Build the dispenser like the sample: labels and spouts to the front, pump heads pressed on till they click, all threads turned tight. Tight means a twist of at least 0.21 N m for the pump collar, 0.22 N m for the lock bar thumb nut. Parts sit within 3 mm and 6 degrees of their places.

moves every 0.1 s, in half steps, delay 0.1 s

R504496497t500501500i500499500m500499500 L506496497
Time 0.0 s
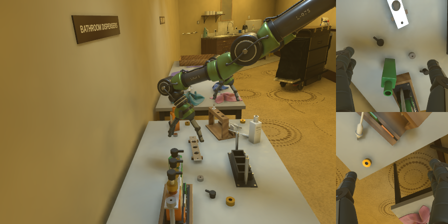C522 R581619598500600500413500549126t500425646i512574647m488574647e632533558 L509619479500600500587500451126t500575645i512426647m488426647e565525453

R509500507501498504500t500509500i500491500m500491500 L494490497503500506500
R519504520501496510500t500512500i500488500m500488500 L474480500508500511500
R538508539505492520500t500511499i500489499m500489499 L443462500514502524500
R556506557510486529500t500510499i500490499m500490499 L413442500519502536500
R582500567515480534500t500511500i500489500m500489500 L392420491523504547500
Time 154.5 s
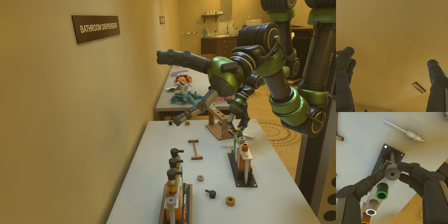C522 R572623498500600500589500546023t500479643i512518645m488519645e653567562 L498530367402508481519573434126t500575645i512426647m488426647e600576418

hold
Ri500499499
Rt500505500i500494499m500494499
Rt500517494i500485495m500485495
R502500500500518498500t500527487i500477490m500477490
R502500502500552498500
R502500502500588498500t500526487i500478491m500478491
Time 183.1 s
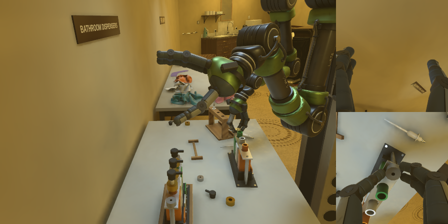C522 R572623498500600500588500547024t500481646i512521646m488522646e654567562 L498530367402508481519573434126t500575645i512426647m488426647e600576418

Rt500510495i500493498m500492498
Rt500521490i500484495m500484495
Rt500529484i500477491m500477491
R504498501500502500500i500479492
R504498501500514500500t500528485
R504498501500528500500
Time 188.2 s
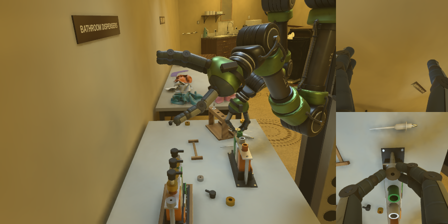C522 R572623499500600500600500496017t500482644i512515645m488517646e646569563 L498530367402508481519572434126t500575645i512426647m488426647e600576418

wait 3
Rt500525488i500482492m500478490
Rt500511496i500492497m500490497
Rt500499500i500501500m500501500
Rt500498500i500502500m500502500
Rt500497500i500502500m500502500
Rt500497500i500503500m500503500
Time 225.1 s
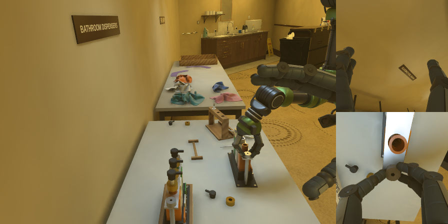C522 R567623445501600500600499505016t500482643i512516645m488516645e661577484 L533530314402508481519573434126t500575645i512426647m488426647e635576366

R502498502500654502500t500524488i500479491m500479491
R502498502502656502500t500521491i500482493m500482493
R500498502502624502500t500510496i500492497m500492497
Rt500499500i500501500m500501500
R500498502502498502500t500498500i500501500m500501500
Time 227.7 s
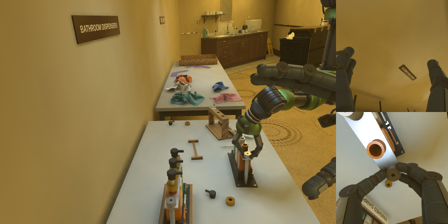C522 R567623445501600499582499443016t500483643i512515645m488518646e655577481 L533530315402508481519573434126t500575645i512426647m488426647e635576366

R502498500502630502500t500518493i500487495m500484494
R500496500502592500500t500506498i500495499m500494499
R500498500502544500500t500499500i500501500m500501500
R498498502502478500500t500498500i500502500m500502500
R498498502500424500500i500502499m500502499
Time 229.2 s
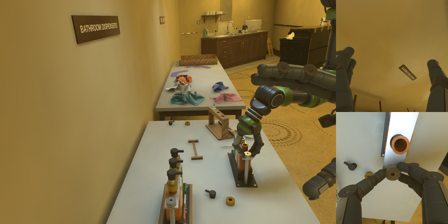C522 R567623445500600500598500518018t500482643i512517645m488517645e662577484 L533530314402508481519573434126t500575645i512426647m488426647e635576366

R503498504500612500500t500534480i500471486m500471486
R503498504500628500500t500531482i500473487m500473487
R502498502500634502500t500530484i500474488m500474488
R502498502502636502500t500529485i500475489m500475489
R502498502502636502500t500528485i500476489m500476489
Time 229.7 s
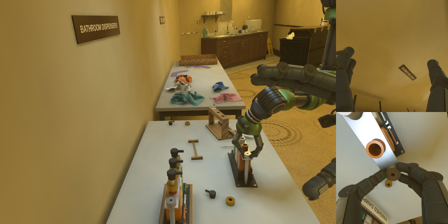C522 R567623445501600499582499443016t500483643i512516645m488516645e655577481 L533530314402508481519573434126t500575645i512426647m488426647e635576366

R502498502502628500500t500521490i500481493m500481493
R502498502502592500500t500508497i500493498m500493498
R500498502502542500500t500499500i500501500m500501500
R500498502500476500500t500498500i500502500m500502500
R500498502500422500500
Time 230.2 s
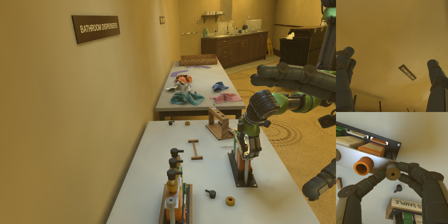C522 R567623445500600500529500404020t500481643i512518646m488518646e645576475 L533530314402508481519573434126t500575645i512426647m488426647e635576366

R500500502500386500500
R502500502500372502500i500499499
R502498502500368502500
R502498500498366502500m500499499
R500498500498366502500
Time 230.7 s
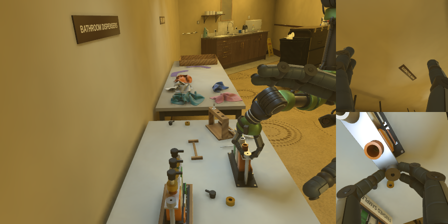C522 R567623445501600500589499454023t500479643i512519645m488520645e654577481 L533530314402508481519573434126t500575645i512426647m488426647e635576366

R500498500498374502500t500495502i500500501m500499501
R500498500499410504500t500511497i500491498m500491498
R500498502499458504500t500528487i500478491m500478491
R500498502498522502500t500539475i500469483m500469483
R503498504500576500500t500534479i500471485m500471485
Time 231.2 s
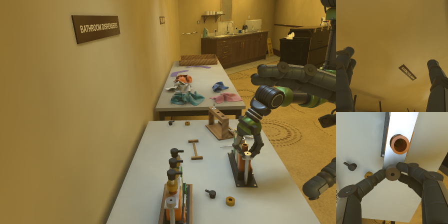C522 R567623445500600500598500518017t500482643i512516645m488517645e662577484 L533530314402508481519573434126t500575645i512426647m488426647e635576366

R503498504500612500500m500470486
R503496504500630502500t500532481i500472486m500471486
R503496504500634502500t500532482i500473487
R503496504502636502500m500472487
R502498502502636502500t500531483i500474488m500473487
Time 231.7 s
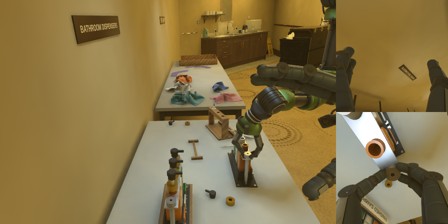C522 R567624445501600499582499443016t500482642i512515645m488516645e655577481 L533530314402508481519573434126t500575645i512426647m488426647e635576366

R502498502502628502500t500524489i500480492m500479491
R502496502502592500500t500508497i500493498m500492498
R500496502502542500500t500499500i500501500m500501500
R500498502500476500500t500498500i500501500m500502500
R500498502500422500500
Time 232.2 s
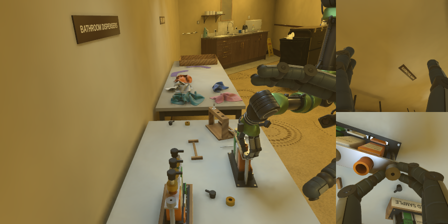C522 R567623445500600500529500404020t500480643i512517646m488518646e645576474 L533530314402508481519573434126t500575645i512426647m488426647e635576366

R500500502500386500500
R502500502500372502500i500499499
R502498502500368502500i500498499
R502498502498366502500t500501500m500499500
R500498500498366502500t500501499
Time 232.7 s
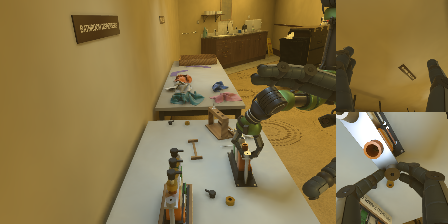C522 R567623445501600500589499454022t500479643i512518645m488519646e654577481 L533530314402508481519573434126t500575645i512426647m488426647e635576366

R500498500498374502500t500495502i500500501m500499501
R500498500499410504500t500512497i500491498m500490497
R500498502499458504500t500528487i500478491m500477490
R500498502500522502500t500539475i500468483m500468483
R503498504500576500500t500534479i500471485m500471485
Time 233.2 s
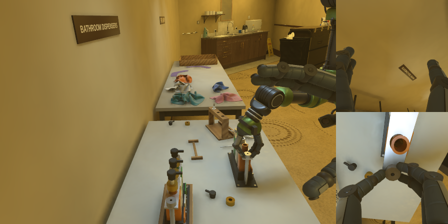C522 R567623445500600500598500518017t500482643i512516645m488516645e662577484 L533530314402508481519573434126t500575645i512426647m488426647e635576366

R502498502500612500500t500532482i500473487m500471486
R502498502500630502500t500531483i500474487m500472486
R502496502500636502500t500530484i500475488m500473487
R502496502502636502500t500529485i500476489m500474488
R502498502502636502500t500528485i500477489m500475488
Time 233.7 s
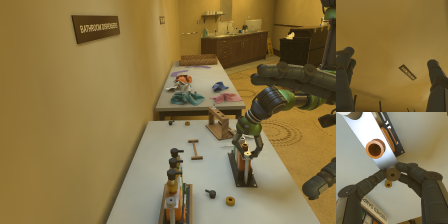C522 R567624445501600499582499443016t500482642i512515645m488516645e655577481 L533530314402508481519573434126t500575645i512426647m488426647e635576366

R502498502502628502500t500522490i500482492m500481492
R500496502502594502500t500508497i500494498m500493498
R500496502502544500500t500499500i500501500m500501500
R500498502502478500500t500498500i500502500m500502500
R500498502500424500500
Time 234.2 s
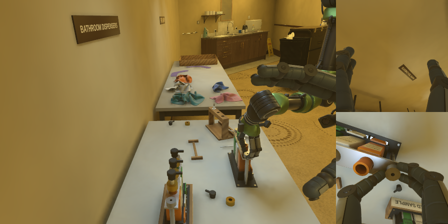C522 R567623445500600499530499405020t500480643i512517645m488518646e645576475 L533530314402508481519573434126t500575645i512426647m488426647e635576366

R500498502500388500500
R502498502500372500500
R502498502500368502500i500498500
R500498502500366502500
R500500502498366502500
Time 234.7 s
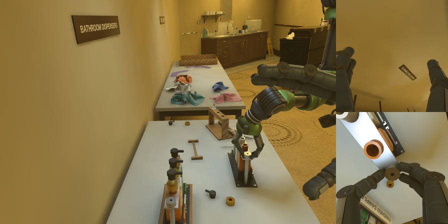C522 R567623445501600500589499454022t500479643i512518646m488519646e654577481 L533530314402508481519573434126t500575645i512426647m488426647e635576366

R500498500499374504500
R500498500499410504500t500501499i500499499
R500498502499450504500t500502499
R500498502
hold
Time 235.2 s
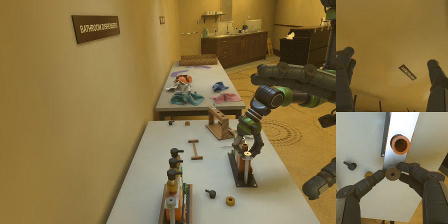C522 R567623445500600500598500520022t500479642i512518645m488519646e662577485 L533530314402508481519573434126t500575645i512426647m488426647e635576366

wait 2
Rt500508499i500492498m500491498
R502498502500508500500t500521492i500481493m500480493
R502498502500542500500t500531483i500472487m500472487
R502498502502580500500t500531482
R502498502502612500500t500531482i500473487m500472486
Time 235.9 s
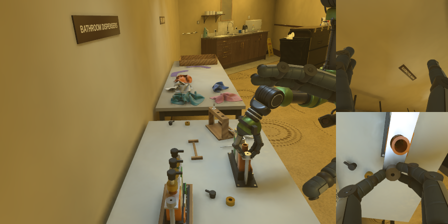C522 R567623445500600500599500515017t500482642i512515645m488517645e662577485 L533530314402508481519573434126t500575645i512426647m488426647e635576366

R502498502500626500500t500533480i500472486m500470485
R502498502500632502500t500532482i500473487m500471486
R502498502500634502500t500531483i500474488m500472487
R502498500502634502500
R502498500502626500500t500523489i500481492m500479491
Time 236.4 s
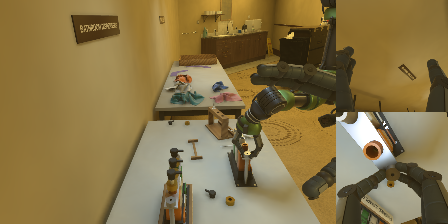C522 R567624445501600499577499437016t500483642i512514645m488517645e653577480 L533530314402508481519573434126t500575645i512426647m488426647e635576366

R500498502502590500500t500508497i500493498m500492498
R500498502502544500500t500499500i500501500m500501500
R500498502502478500500t500498500i500501500m500502500
R500498500502426500500i500500499
R500498502500388500500
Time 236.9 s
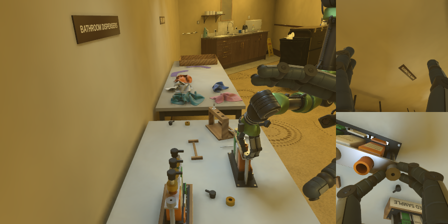C522 R567623445500600500535500406021t500480643i512518646m488519646e646576475 L533530314402508481519573434126t500575645i512426647m488426647e635576366

R500500502500374500500
R502498502500370502500i500498499
R502498502498368502500t500501499
R502498500498368502500t500502499i500497499
R500498500498376502500t500494503i500500502m500499501
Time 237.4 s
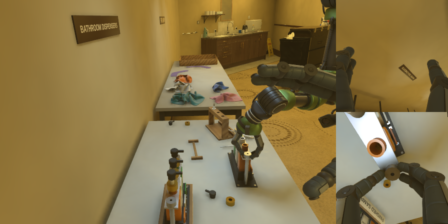C522 R567623445501600500593499464022t500479643i512517645m488519646e657577482 L533530314402508481519573434126t500575645i512426647m488426647e635576366

R500498500499412504500t500511498i500491498m500489497
R500498502499458504500t500528488i500478491m500476490
R500498502500522502500t500539476i500469483m500468483
R501498504500576500500t500532482i500473486m500473486
R503498504500612500500t500528485i500475488m500474488
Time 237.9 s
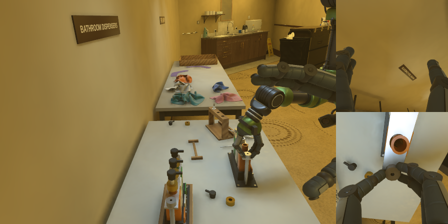C522 R567624445500600500599500515017t500482643i512515645m488516645e662577485 L533530314402508481519573434126t500575645i512426647m488426647e635576366

R503498504500628502500t500523490i500479491m500478491
R503498504502632502500t500518493i500483493m500482493
R503498504502632502500t500518493i500484494m500483494
R501498504502632502500t500517493i500485494m500484494
R501498504502626502500t500513496i500489496m500488496
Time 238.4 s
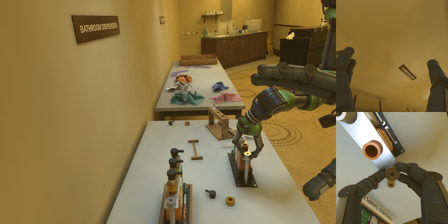C522 R567624445501600499577499436017t500481643i512515645m488516646e653577480 L533530314402508481519573434126t500575645i512426647m488426647e635576366

R501498504502590500500t500504499i500496499m500496499
R501498504500542500500t500499500i500501500m500501500
R501500504500476500500t500498500i500501500m500502500
R500500502498424500500t500498499i500501499
R502500502500388500500t500498500
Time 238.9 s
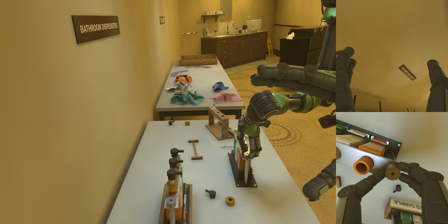C522 R567623445500600500534500406022t500480644i512518646m488519646e646576475 L533530314402508481519573434126t500575645i512426647m488426647e635576366

R502500502500374500500t500501500m500500499
R502498502500368502500
R500498500498366502500
R502498500498366502500
R500498500498374502500t500496502i500499501m500502501
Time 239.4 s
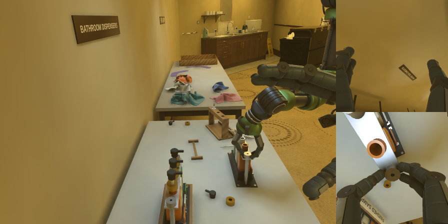C522 R567624445502600500593499463023t500479643i512519645m488520646e657577482 L533530314402508481519573434126t500575645i512426647m488426647e635576366

R500496500499410504500t500512496i500491497m500490497
R500496500499458504500t500529486i500478491m500477491
R500498500498524502500t500540474i500469484m500467483
R502498500498576500500t500535478i500473487m500469485
R504496499500612500500t500533481i500475488m500470486
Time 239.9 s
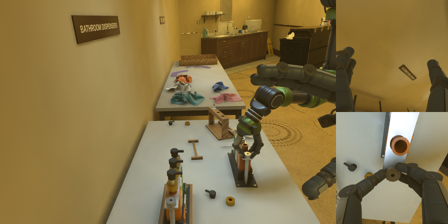C522 R567624445500600500599500515016t500482643i512514644m488517645e662577484 L533530315402508481519573434126t500575645i512426647m488426647e635576366

R502496500500628502500t500531483i500477489m500472487
R502496500500632502500t500530484i500479490m500474488
R502496500501634504500t500528485i500480491m500475489
R502496500502634502500t500527486i500481491
R500496500502628502500t500521491i500485494m500481493
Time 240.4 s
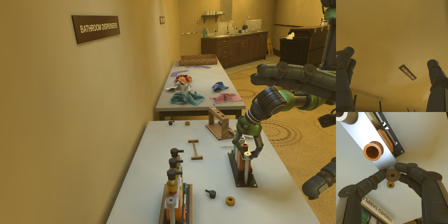C522 R567624445501600499578498437016t500482643i512514644m488517645e653577480 L533530315402508481519573434126t500575645i512426647m488426647e635576366

R500496500502594502500t500507497i500495498m500493498
R498496500502546502500t500499500i500501500m500501500
R498498502502480502500t500498500i500502500m500502500
R498498502500426502500
R498498502500390502500
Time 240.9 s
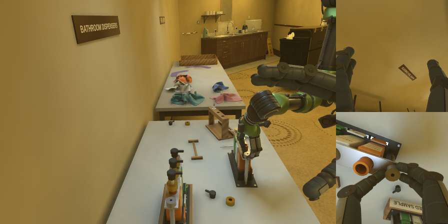C522 R567624445501600499535499406021t500479643i512516645m488519646e646576475 L533530314402508481519573434126t500575645i512426647m488426647e635576366

R500498502500374502500
R502498502500370502500i500498499
R502498502500368502500i500497499
R502498500500368502500
R500498500500376502500t500496502i500503502m500498501
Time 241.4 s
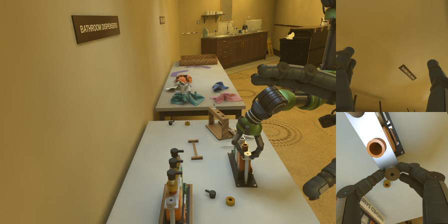C522 R567624445501600500593499464022t500479643i512517645m488520646e657577482 L533530314402508481519573434126t500575645i512426647m488426647e635576366

R498498500499412504500t500513497i500492498m500489497
R498498502499458504500t500529486i500478491m500476490
R500498502500524502500t500535480i500472487m500471486
R503498504500576500500t500528485i500476489m500476489
R503498504500612500500t500523489i500479491m500479491
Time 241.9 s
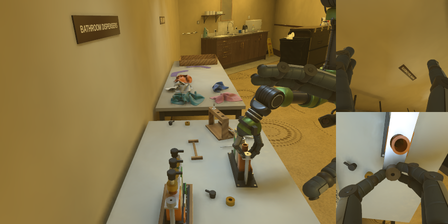C522 R567624445500600500599500515017t500482643i512516645m488516645e662577484 L533530314402508481519573434126t500575645i512426647m488426647e635576366

R503498504500626502500t500519492i500483493m500483493
R503498504500632502500t500520491i500482493m500482493
R502498502502632502500t500517494i500485495m500485495
R502498502502634502500t500516494i500486495m500486495
R502498502502626500500t500512496i500489497m500489497
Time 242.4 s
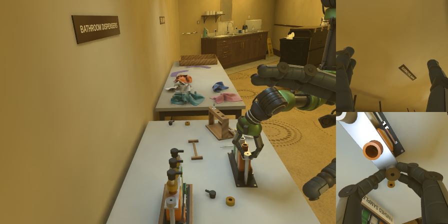C522 R567624445501600499577499436017t500482643i512516645m488517646e653577480 L533530314402508481519573434126t500575645i512426647m488426647e635576366

R503498504500590500500t500504499i500496499m500496499
R501498504500542500500t500500499i500501500m500501500
R500498502500478500500t500498499i500502499m500502499
R500498502500424500500i500502499m500501499
R500498502500388500500t500499500
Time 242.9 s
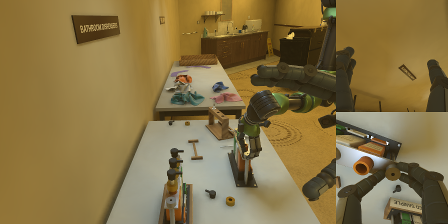C522 R567624445500600500534500406022t500480643i512518646m488519646e646576475 L533530314402508481519573434126t500575645i512426647m488426647e635576366

R502500502500374502500
R502498502500370502500
R502498500498368502500
R502498500498368502500t500501500
R500498500498374502500t500502500
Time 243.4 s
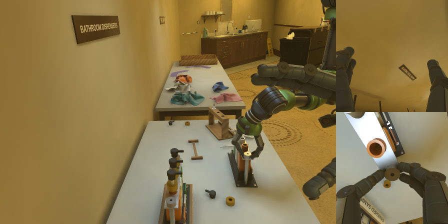C522 R567624445502600500593499464024t500478643i512519645m488520646e657577482 L533530314402508481519573434126t500575645i512426647m488426647e635576366

R500498500499410504500
R498498502499450504500
R500498502t500502499
hold
hold
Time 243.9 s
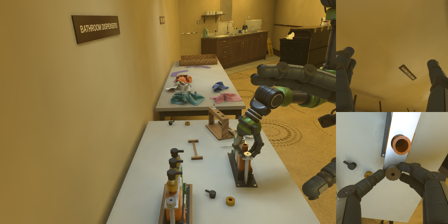C522 R567623445500600500598500521023t500480644i512519645m488520646e662577485 L533530314402508481519573434126t500575645i512426647m488426647e635576366

Rt500502500
Rt500496502i500498501m500502501
Rt500495502
Ri500498501
Rt500503499i500498499m500497499
Rt500517494i500489496m500487496
Rt500527488i500481492m500479492
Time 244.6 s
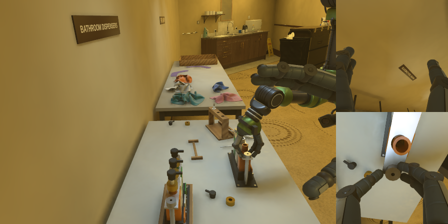C522 R567623445500600500598500521026t500476645i512518646m488521646e662577485 L533530314402508481519573434126t500575645i512426647m488426647e635576366

Rt500524489i500481492m500480492
Rt500518493i500485495m500484495
R502498500500508500500t500517494i500486495
R502498500500524500500
R502498500500538500500t500517493m500484494
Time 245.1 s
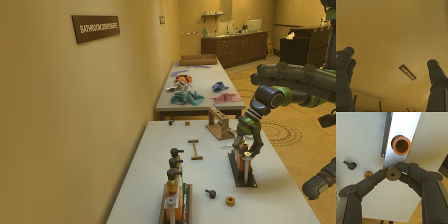C522 R567623445500600500598500519018t500482644i512516645m488518646e662577485 L533530314402508481519573434126t500575645i512426647m488426647e635576366

R502498502500546500500t500519492i500484494m500483493
R502498500500548500500t500522490i500483493m500480492
R502498500500550502500t500524488i500482492m500478491
R502498498500550502500t500525487i500482491m500477490
R502498498500550502500
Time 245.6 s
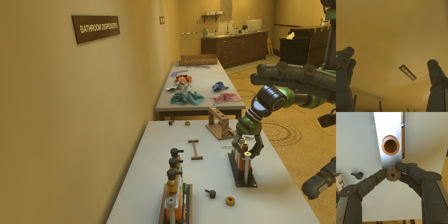C522 R567624445500600500599500488016t500483643i512514645m488518646e660577484 L533530315402508481519573434126t500575645i512426647m488426647e635576366

R502498498500550500500
R502498498500550500500
R502498498500546500500
R501498496500536502500
R499498496500528502500
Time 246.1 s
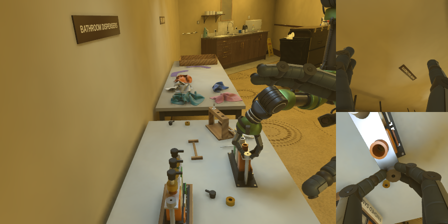C522 R567624446501600500590500457016t500483643i512512644m488519646e657577482 L533530315402508481519572434126t500575645i512426647m488426647e635576366

R499498494500522502500t500524488i500486494m500475489
R497498494500518500500
R497498494500518500500
R497498494500522502500
R497498492500534502500
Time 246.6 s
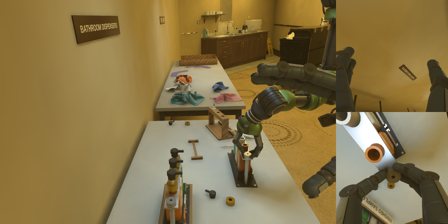C522 R568624446501600500583499444014t500484643i512509644m488519646e655577481 L533530315402508481519572434126t500575645i512426647m488426647e635576366

R497498492500536502500i500489495m500473488
R497498492500532502500
R495498493500526502500
R500500498500498500500i500492496
hold
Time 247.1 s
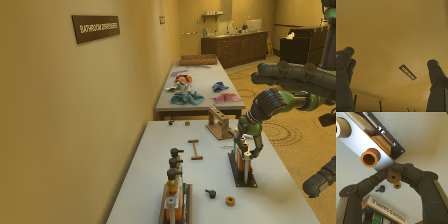C522 R568624446501600500570500429013t500484643i512507643m488520646e652577479 L533530315402508481519572434126t500575645i512426647m488426647e635576366

hold
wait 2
R502498500500500500500
hold
Rt500523489i500493497m500472487
hold
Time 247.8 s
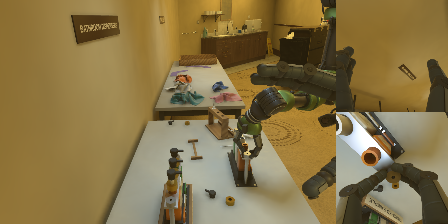C522 R568624446501600500574499433013t500484643i512507643m488520646e653577480 L533530315402508481519573434126t500575645i512426647m488426647e635576366

R502498500500500500500
hold
Ri500495498m500471487
hold
hold
R502498500500500500500
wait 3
Rt500514494i500497499m500481493
Rt500502499i500499500m500497499
Rt500499500i500501500m500501500
R502500502t500498500i500503500m500502500
Rt500498500i500503500m500502500
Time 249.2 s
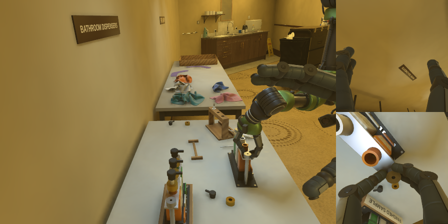C522 R568623446502600500575499434017t500481643i512508644m488522646e653577480 L533530314402508481519573434126t500575645i512426647m488426647e635576366

Ri500503500m500502500
Rt500499500
Rt500501500i500503500
R500498498500490502500
R497498490501462504500
R494496487501442504500t500501500m500502500
R494496489501452504500m500499500
